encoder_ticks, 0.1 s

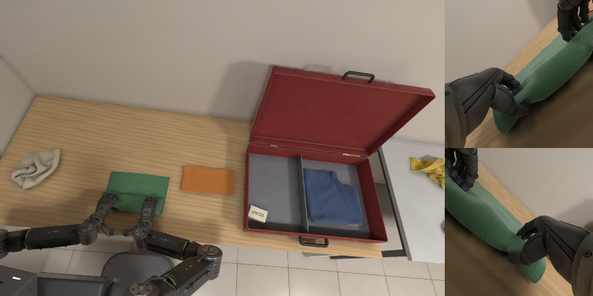R joints 28 41 -86 114 -29 -69 92, 415 -92 804, 36 3 -93, 93 9 36, 32, tips 13 16 105, 18 61 106, 3 61 106, -11 61 103, -23 63 92. L joints 25 36 -83 113 -30 -70 89, 412 66 804, 36 -4 -93, -93 9 -36, 30, tips 13 -19 104, 18 -62 106, 4 -61 105, -11 -61 102, -23 -62 92. Torso joints 784. Base. Camera 180 -328 1965, 45 -7 -89, 7 -99 12
2371,2509,1070,3343,1723,1258,3098,32,13,16,105,18,61,106,3,61,106,-11,61,103,-23,63,92,2334,2461,1107,3328,1710,1252,3057,30,13,-19,104,18,-62,106,4,-61,105,-11,-61,102,-23,-62,92,784,0,0,2048

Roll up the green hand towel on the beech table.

2372,2509,1071,3340,1725,1261,3098,14,13,20,105,18,56,106,3,56,106,-11,57,103,-23,59,92,2335,2461,1108,3322,1712,1257,3058,16,14,-34,100,17,-52,104,4,-57,104,-11,-56,102,-23,-58,92,784,0,0,2048
